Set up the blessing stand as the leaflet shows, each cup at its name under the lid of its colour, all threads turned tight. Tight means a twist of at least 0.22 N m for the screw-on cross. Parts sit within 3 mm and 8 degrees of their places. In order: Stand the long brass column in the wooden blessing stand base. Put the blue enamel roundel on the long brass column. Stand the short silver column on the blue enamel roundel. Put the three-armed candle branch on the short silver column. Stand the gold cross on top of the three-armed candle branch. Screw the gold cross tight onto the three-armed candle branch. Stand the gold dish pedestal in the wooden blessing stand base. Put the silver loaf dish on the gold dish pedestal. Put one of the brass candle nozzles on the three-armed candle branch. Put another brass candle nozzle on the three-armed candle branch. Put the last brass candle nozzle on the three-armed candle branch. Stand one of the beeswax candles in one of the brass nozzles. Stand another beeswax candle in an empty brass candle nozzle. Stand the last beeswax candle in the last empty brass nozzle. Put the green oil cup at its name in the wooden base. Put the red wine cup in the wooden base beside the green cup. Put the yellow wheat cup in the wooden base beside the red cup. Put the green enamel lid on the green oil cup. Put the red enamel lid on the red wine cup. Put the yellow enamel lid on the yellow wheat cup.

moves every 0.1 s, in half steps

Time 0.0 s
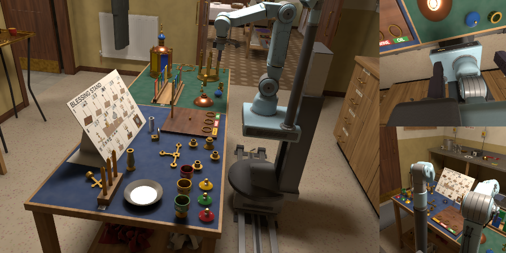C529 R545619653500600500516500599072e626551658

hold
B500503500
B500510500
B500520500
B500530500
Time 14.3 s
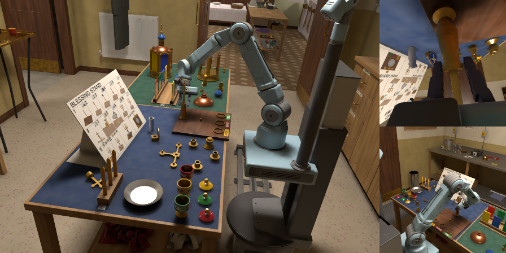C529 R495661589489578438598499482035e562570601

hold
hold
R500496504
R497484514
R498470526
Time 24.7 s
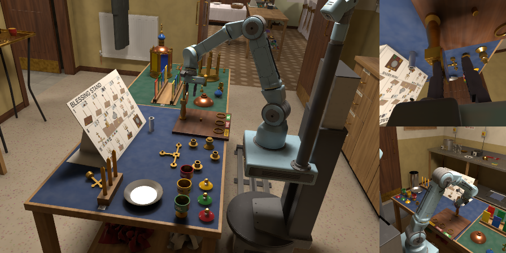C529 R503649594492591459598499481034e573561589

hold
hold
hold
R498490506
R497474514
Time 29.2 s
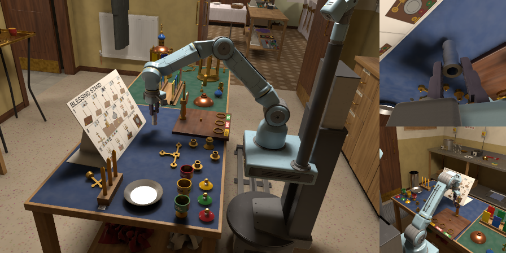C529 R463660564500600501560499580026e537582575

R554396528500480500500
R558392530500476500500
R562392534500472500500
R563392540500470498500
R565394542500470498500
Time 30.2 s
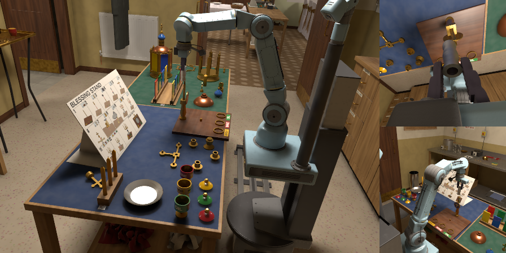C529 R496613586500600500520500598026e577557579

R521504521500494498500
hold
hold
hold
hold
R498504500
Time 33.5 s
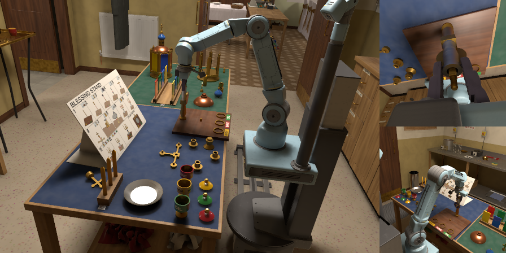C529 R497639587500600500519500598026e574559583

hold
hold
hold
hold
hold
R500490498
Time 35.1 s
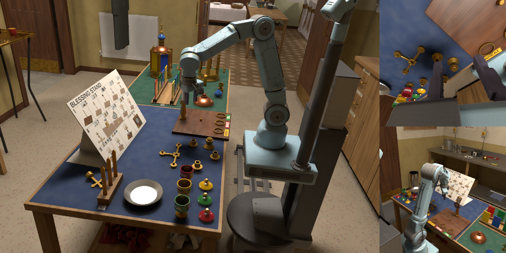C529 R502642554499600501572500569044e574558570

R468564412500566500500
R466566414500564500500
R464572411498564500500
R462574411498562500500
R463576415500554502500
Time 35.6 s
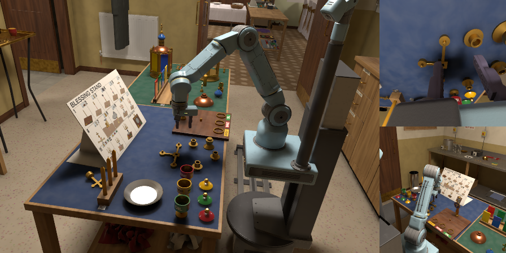C529 R492662527500600500599500510044e555568557

R471570424500542502500
R482554445500526500500e462538463
R490534467500514500500
R495516486
R498502496498500502500
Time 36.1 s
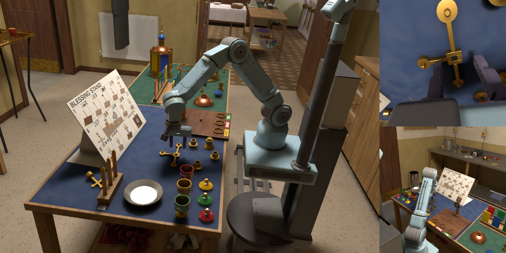C529 R488675514500600501599500487044e546577547

hold
hold
R500512500
R500524502
R502534500
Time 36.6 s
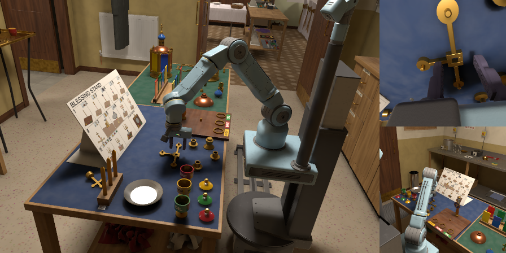C529 R488678514499600500599501488044e545578547

R502536500
R504530498
R506522500
R506510500
hold
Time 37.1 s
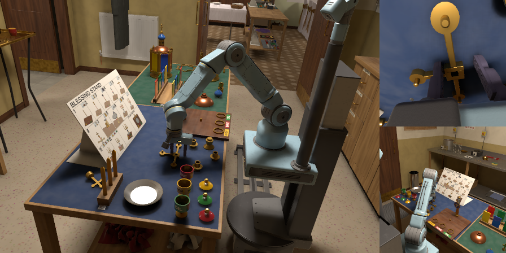C529 R489684514499600500599501488044e543580546

hold
R500500498500500500474
hold
R500500500
hold
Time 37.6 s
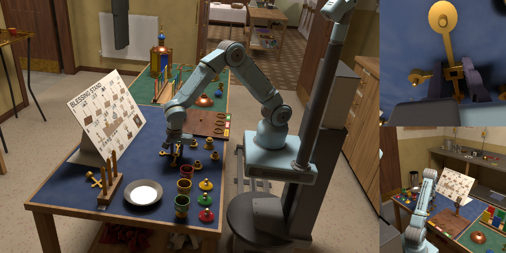C529 R489684514499600500599501488028e543580546

hold
hold
R500496502
R502482506
R505462512
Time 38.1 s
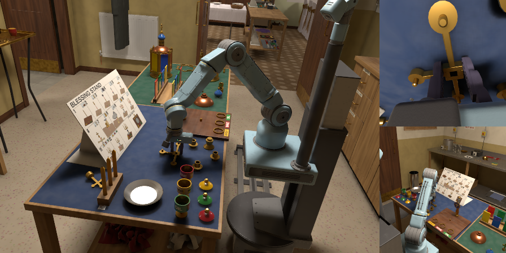C529 R489682515499600500599501488027e544579546

R508438529500502500500
R511420545
R514408557
R514404563500502500500
R512402567
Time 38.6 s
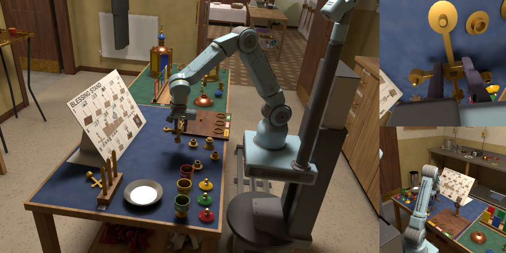C529 R492659529499600500599501486027e556568555

R509402573500502500500
R509406577
R507410581500502500500
R504414586500504500500
R502420590
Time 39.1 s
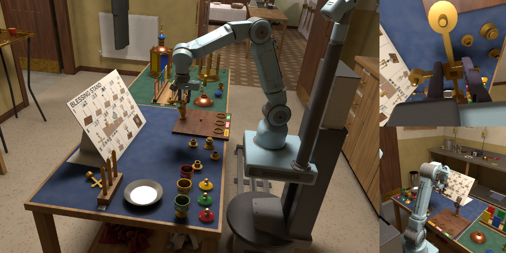C529 R494635551499600500599501484027e571559564

R500430598502502498500
R499442604502502498500
R501456612500504500500
R503472612e508498535
R501492610e500500536
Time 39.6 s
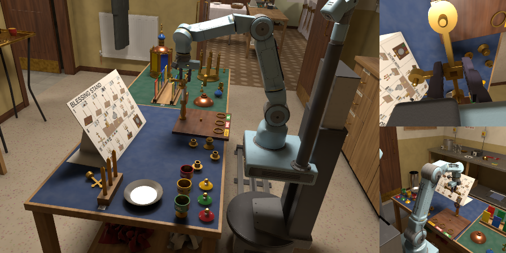C529 R495623580500600500598500482027e576557572

R504508598
R503516572500502500500
R503514548
R502508526
R501502508
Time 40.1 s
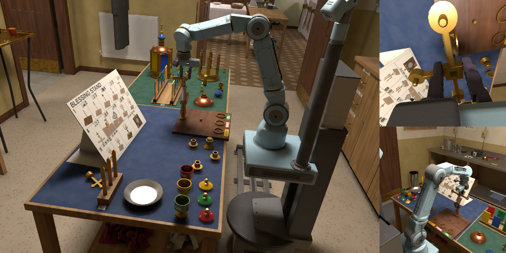C529 R496626595500600500598500482027e574558578

hold
hold
hold
R500502500
R500508498
R500510498
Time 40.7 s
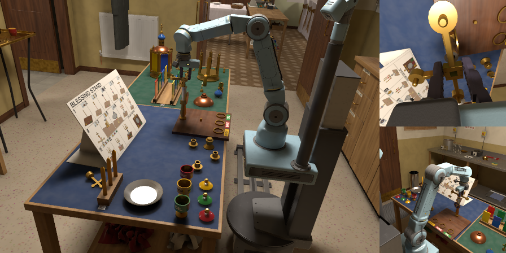C529 R496628594500600500598500481027e574558578

R500510498
R500510500
R500510500
R500508500
R500510500
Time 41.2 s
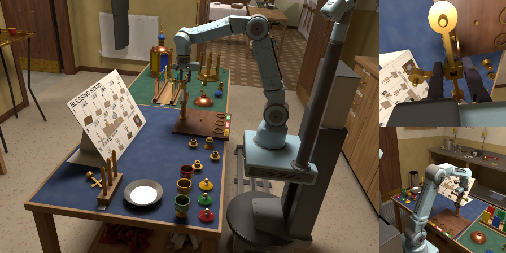C529 R496631594500600500598500481027e573558578

R500510500
R500510500
R500510500
R500510500
R500510500
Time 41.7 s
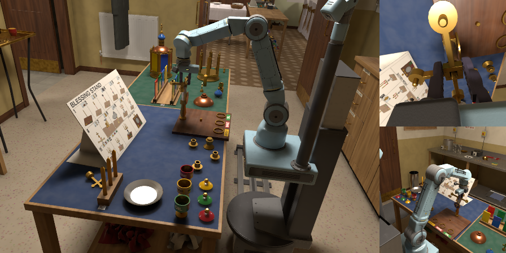C529 R496634594500600500598500481027e573559578

R500508500
R500506500
hold
hold
R500498500
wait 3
R500500500500500500513
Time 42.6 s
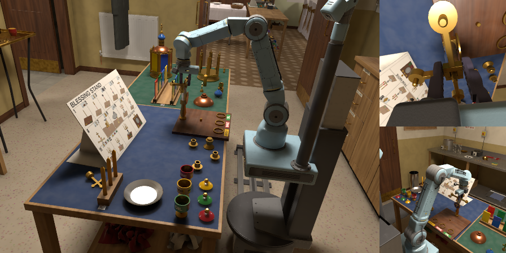C529 R496635594500600500598500481027e572559578

hold
hold
hold
R500496500
R496484500
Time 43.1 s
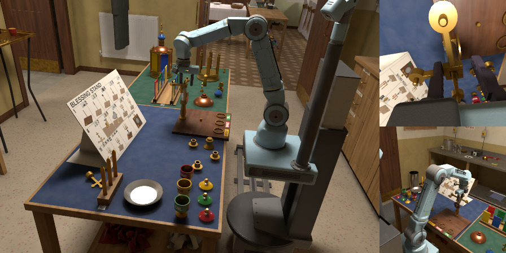C529 R495634594500600500598500481041e572559578

R494468502
R494454502
R496444502
R500448500
R500460500
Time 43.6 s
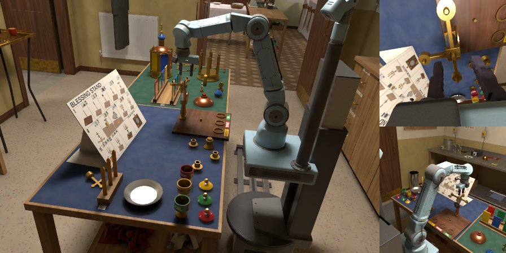C529 R494622595500600500598500481041e574558577

R500478500
hold
hold
hold
B500502500
B500508500
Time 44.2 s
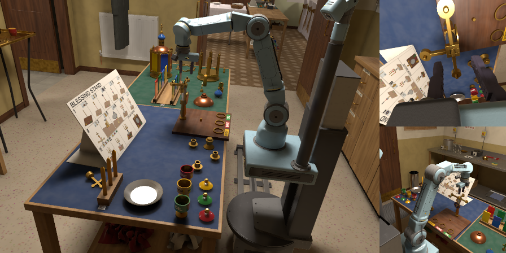C529 R494620594500600500598500481041e574558577

R500500498 B501516500
B501524500
B500532500
B500539500
B500545500
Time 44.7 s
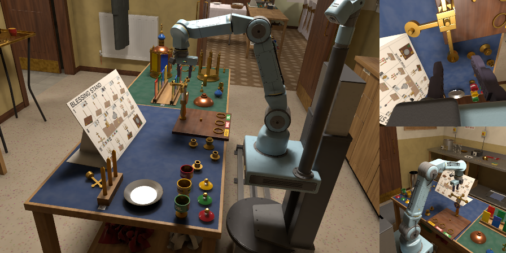C529 R492620578500600500598500481041e572558563

B500551499
B501556499
B501560500
B500564500
B500566500
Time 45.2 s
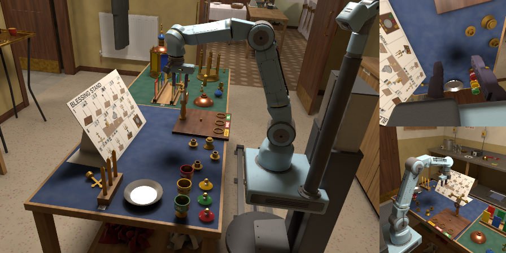C529 R487620546500600500598500481041e567558532

B501568500
B501568500
B500569499
B500567499
B500566500
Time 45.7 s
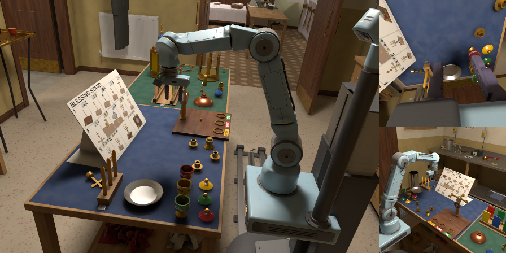C529 R482620510500600500598500481041e562558496

B500563500
B501558500
B501553500
B500547500
B500542499
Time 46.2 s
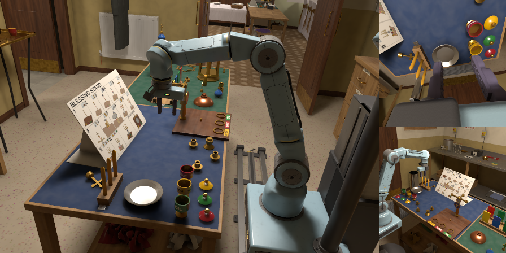C529 R477620480500600501598500481041e557558465

B500534499
B500526500
B500520500
B500512500
hold
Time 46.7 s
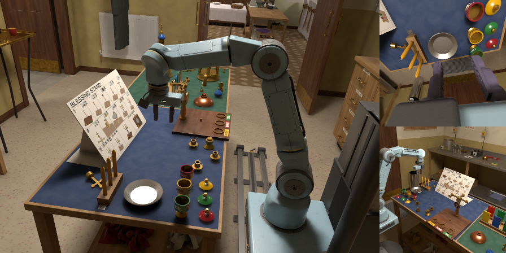C529 R476620469500600501598500481041e555558451

hold
hold
hold
hold
R498498500500500500503
R482492495
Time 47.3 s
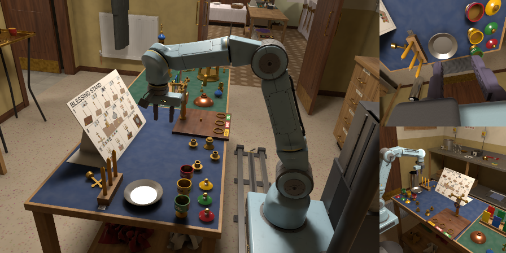C529 R476619469500600500598500481041e555558452

R463484490
R435482484500496500500
R411486480502492500500
R393506481502482502500
R387528485504470502500
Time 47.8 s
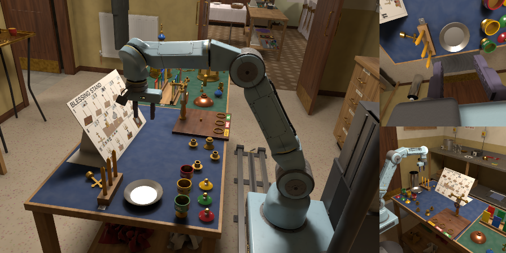C529 R456617465500600501599500488044e538567453

R390548493506464502500
R394562495506460504500
R402572498508454505500
R410582498508452503500
R418592501508452503500
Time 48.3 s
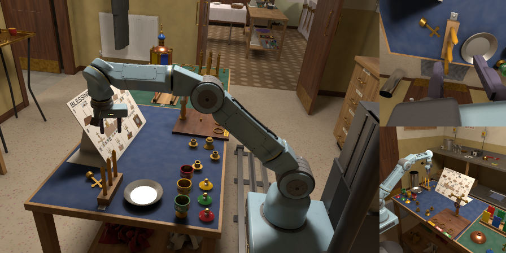C529 R429634463497600507596501528044e512590453

R428600503508454503500
R438604502510454501500
R446610502510458501500
R460608503508464501500
R472600504506468500500
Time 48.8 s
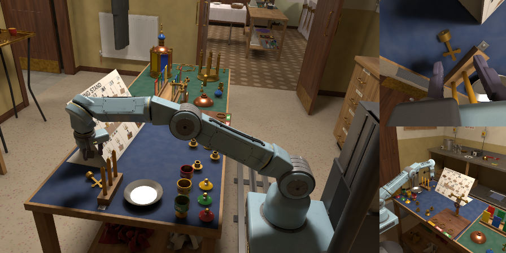C529 R413662464493599513578497563044e499612452

R484576501504478500500
R492554501504486500500
R496528502
hold
hold
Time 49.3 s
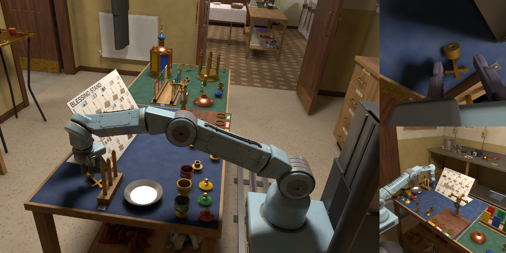C529 R411674464492599514569495572044e497617453

hold
R498510500498498500500
R498522502496498502500
R498534506496498502500
R498534506498496502500
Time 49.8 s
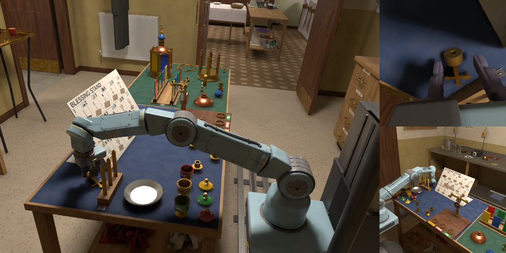C529 R411680465491599512568498573044e496618454

R500530506
R502520506
R502510504
hold
hold
R500500500500500500474
